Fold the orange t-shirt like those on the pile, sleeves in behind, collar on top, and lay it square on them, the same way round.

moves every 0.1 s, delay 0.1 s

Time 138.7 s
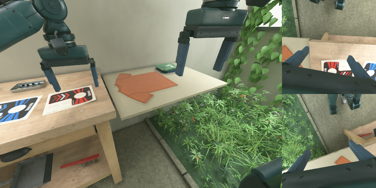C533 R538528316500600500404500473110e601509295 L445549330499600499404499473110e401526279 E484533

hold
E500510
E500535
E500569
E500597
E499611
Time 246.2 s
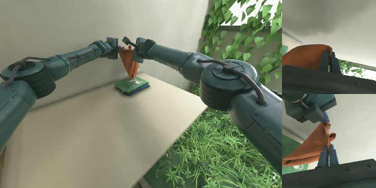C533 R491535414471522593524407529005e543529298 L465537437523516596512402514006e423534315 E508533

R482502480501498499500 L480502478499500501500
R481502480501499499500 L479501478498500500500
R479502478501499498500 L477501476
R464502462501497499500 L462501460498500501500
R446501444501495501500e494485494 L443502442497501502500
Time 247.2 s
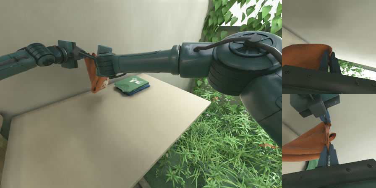C533 R455536380461518590519406527005e543518295 L427538400524522594513403519006e379537283 E508533

R576502566501506497500 L576502565502499499500e571493564
R563500554503506497500 L564499555503499498500
R546499539502504498500 L546501539
R533501528500502499500 L531502526501499499500
R524500521 L522499520
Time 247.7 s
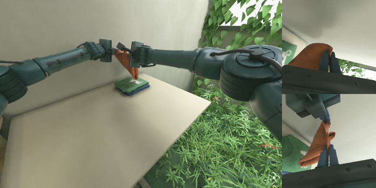C533 R488537408469519593518405525005e551523297 L461539428524518595511402516006e411535310 E508533

R523500520500501499500 L522500519501499499500
R524500522501502499500 L522502520
R521499520 L520502518501499500500
R513500511 L512500510
hold
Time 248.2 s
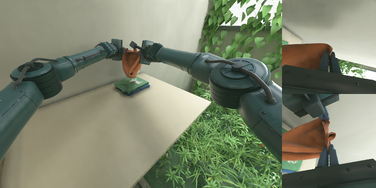C533 R501537419471520594518405526005e547530299 L473539439523517596510402515006e432536317 E508533

hold
R500505500500500500500 L499505500
R500527501498500501500 L500526501
R499547499496500502500 L499546500
R494553495495501503500 L497552499497501502500
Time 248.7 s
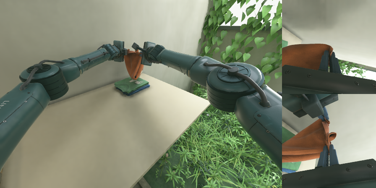C533 R502542420471520594519405526005e547532299 L474543439522516596510402514006e433538317 E508533

R490546490494503505500 L494546496495502504500
R486540486493505506500 L492540493494503507500
R484538484493507507500 L489539492492503509500
R487527487495505506500e500509500 L492527494493503507500e494494499
Re500505500 L496511497e497493501
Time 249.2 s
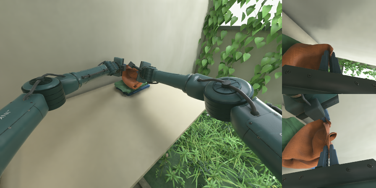C533 R496566414476528593530411534005e549541300 L471568437524527593520405523006e428546317 E508533

hold
R500500500499500500500
R500500500
hold
hold
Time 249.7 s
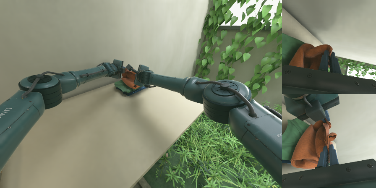C533 R495569413477529593532412536005e549542301 L469571436524531592523406525006e428544317 E508533

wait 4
R500498500 L500498500
R501487501501499499500 L501487501501500498500
R503475503503499497500 L501475501503499497500
R504471504504499496500 L502470501504499496500
R504472504504498497500 L502472502503499496500
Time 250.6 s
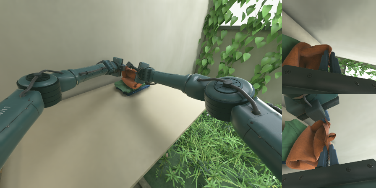C533 R496562414476527593529411534005e549538300 L470563436525527593520405523006e427542316 E508533

R504473504503498497500 L502474502503499497500
R506473505503498497500 L503473502503499498500
R505474505503498497500 L503473502503499498500
R505474506504499498500 L504474503502499498500
R506474506504499498500 L504475503502499498500
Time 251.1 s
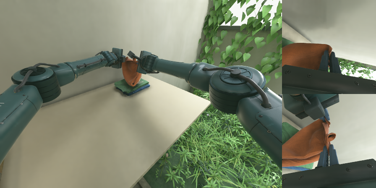C533 R498549416475524594524408530005e549533299 L471550437524522595515403518006e428538316 E508533

R506475506503498497500 L504477503502499498500
R505481505502498498500 L504481503502500498500
R504488504502499499500 L502487503
R503494503502499499500 L501494502501499499500
R502498503 L501498501
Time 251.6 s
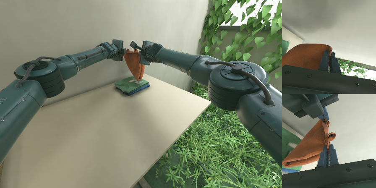C533 R501538418473521594520406527005e548531299 L473540439524518595512402516006e433534317 E508533

R502500502501499499500 L501500501501499499500
R501500501 L501501501
R501500501501500499500 L501501501501499500500
R501501501
L500501500
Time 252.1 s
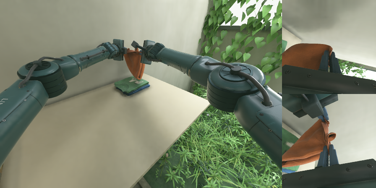C533 R502537419472520594518405525005e547532299 L474539439523516596511402514006e434535317 E508533

R501501501 L500501500
hold
R500500500500499500500
hold
hold
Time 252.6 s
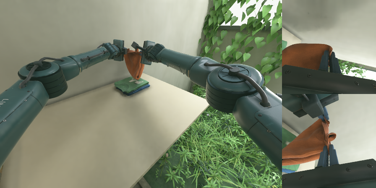C533 R502538420471520594518405525005e547532299 L474540439523516596510402514006e434535317 E508533

hold
L500500500
hold
hold
hold
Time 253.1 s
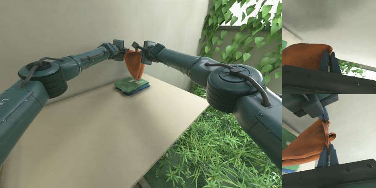C533 R502538420471520594518405526005e547532299 L474540439523516596511402514006e434535317 E508533

hold
hold
hold
hold
hold
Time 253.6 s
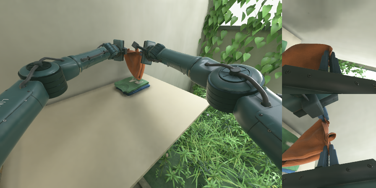C533 R502538420471520594518405526005e547532299 L474540439523516596511402514006e434535317 E508533

hold
hold
hold
hold
hold
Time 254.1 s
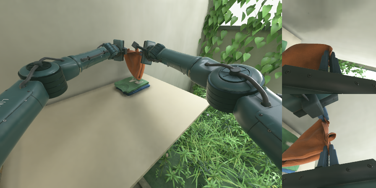C533 R502538419471520594518405526005e547532299 L474540439523516596511402514006e434535317 E508533

hold
hold
hold
hold
hold
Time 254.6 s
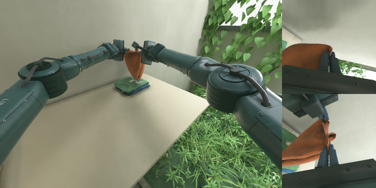C533 R502538419471520594518405526005e547532299 L474540439523516596511402514006e434535317 E508533

hold
hold
R489505491500499501500 L490505492499500500500
R478511481499499502500 L479510484499501500500
R472514476497499502500 L472512479499501500500
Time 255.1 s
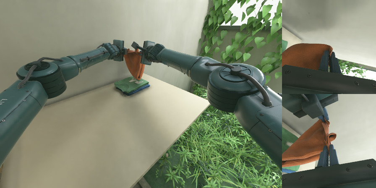C533 R500539418471519594519405526005e548531299 L473541438523517596511402515006e430535316 E508533

R469521473496500503500 L471521476498502502500
R466531470495501504500 L469530474497503503500
R469535474495502505500 L472536478497503503500
R476533480496502505500 L479535485497502503500e475510487
R488521489497501503500 L490523492e488502493
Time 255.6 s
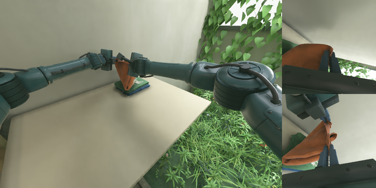C533 R484552405471524593525408531005e551531299 L457553426525521594515403518006e406540309 E508533

R496508496 L496509497499501501500e496500498
hold
hold
R500500500500500501500
hold
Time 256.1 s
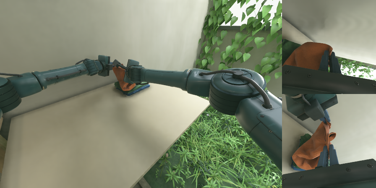C533 R480558402471525592528410533005e550534300 L454559424526524594517403520006e403541307 E508533

hold
hold
R503486502501500499500 L502486501
R505473504502500497500 L504472502501499499500
R507468504502500497500 L506467503502499498500
R506472505502500498500 L506472504
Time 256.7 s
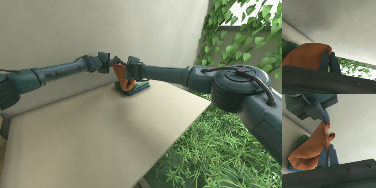C533 R482552403471524593527409532005e551531299 L455553425526523594516403519006e404538307 E508533

R507476507503500498500 L507475505501499499500
R508479507503500498500 L508478505501499499500
R509486507502500498500 L509484506501499499500
R511491508502500498500 L508490507502499499500
R512497510502500498500 L510496509502500499500
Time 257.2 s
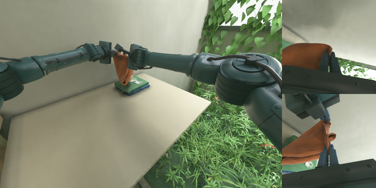C533 R486540406472522593523407529005e550526298 L459541427525520595514402517006e409532309 E508533

R514500513502500498500 L513500512501500498500
R516503515502500498500 L516501514
R518502516502500498500 L518500515501499499500
R518501516 L517499515502499499500
R517501516501500499500 L516500514
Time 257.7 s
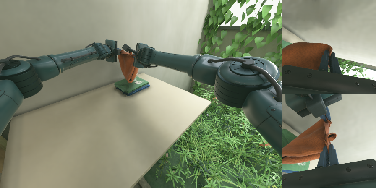C533 R494540413473520594520405526005e551528299 L467540434525518595511402515006e420533314 E508533

R514502513501500498500 L513501512
R511502510 L510500508501499500500
R507504507501500500500 L506501505
R504506504 L503503503500498500500
R502509503501499500500 L502506502
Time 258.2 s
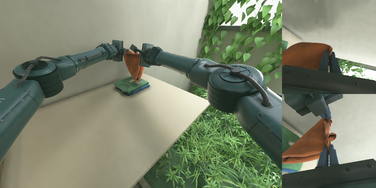C533 R501541419473520594519405525005e548533299 L473540439524516596511401514006e432534316 E508533

R502512502 L501508502
R500513502500499499500 L501510502
R500512501 L500509501
R499511500500500500500 L500508500
R499510500499500501500 L499509500
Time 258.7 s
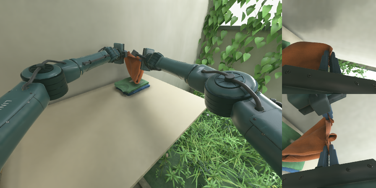C533 R501547420472519594518405525005e548536300 L474544440523516596511402514006e434537317 E508533

R498510499 L498510499499500500500
R497510498499501500500 L498509499
R497509498499501501500 L498508498499501500500
R495507497498501501500 L497507498
R494506494497501502500 L494505496499501501500
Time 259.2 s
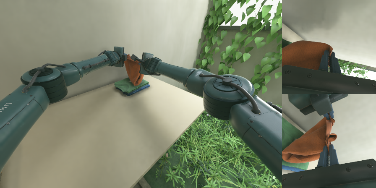C533 R500553419472520594519406526005e548539300 L473549439523517596511402515006e432539317 E508533

R490503491497501502500 L492504493499502502500
R487502488497502503500 L487502490498502502500
R483501484496502504500 L484503487498502502500
R480501482495502504500 L482502486498503502500e472490490
R479500481495502504500e499490498 L481502485498503502500
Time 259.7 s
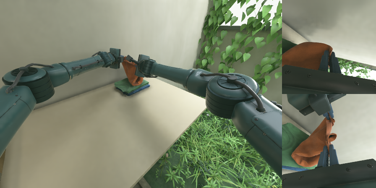C533 R494555414474525593525408531005e550537300 L468552435526521594514403518006e422538315 E508533

R478500481495502505500e496490498 L481502484497503502500
R480501482495502504500 L482504484497503502500
R481502483495502504500 L484503486498503502500
R482502484496502504500 L485504487498502502500
R482502484496502504500 L485503487497502503500
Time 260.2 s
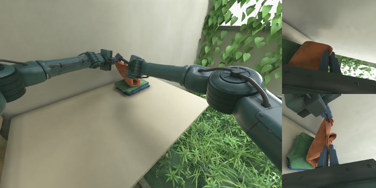C533 R483555404475531592534414538005e548533299 L458553427530526592519404521006e408533309 E508533

R483501484496502505500 L485504487497502503500
R484501485496502505500 L486503488498503502500
R483502485496503504500 L486505488498503503500
R483502485495503504500 L485504488497502503500
R484501486496502504500 L486504488497502502500
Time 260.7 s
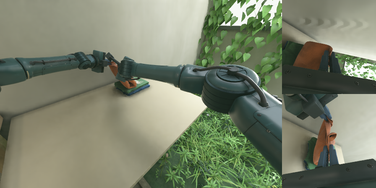C533 R474556396476535591542420542005e544532299 L450555420532531589524406524006e400529303 E508533

R491500491498501503500 L492502493
hold
L501501500500500501500
R500500501
hold
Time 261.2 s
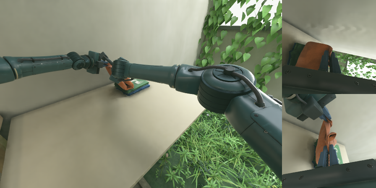C533 R469557392477538590546423544005e542532298 L446556417533534588527407526006e397527301 E508533

hold
hold
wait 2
R496509496 L496509497499501501500
R493517492499500501500 L492518494498502501500
R490521491 L490522493498502501500e489514495
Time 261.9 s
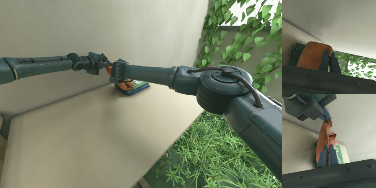C533 R468559391477538590546423544005e542532298 L445559416534536587528408527006e397528300 E508533

R490520491500501501500 L491521492498502502500e489515495
R490519491500501501500 L491520492497502502500e491512495
R490519491499500501500 L491519493497502502500
R491518491499500502500 L491520493497503503500
R490518490 L491521492496504503500
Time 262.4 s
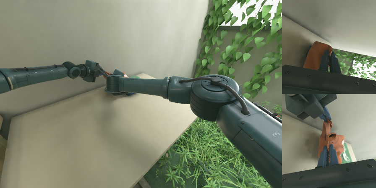C533 R462570386476538590549425545005e539539299 L439571412536542583533411530006e391535297 E508533

R489518490500501502500 L490519492496504503500
R489517490500501502500 L491518492496504503500
R490516491499500502500 L491517493496503503500
R491513492499500502500 L492515494496503502500
R493510493500499502500 L493512495497502502500
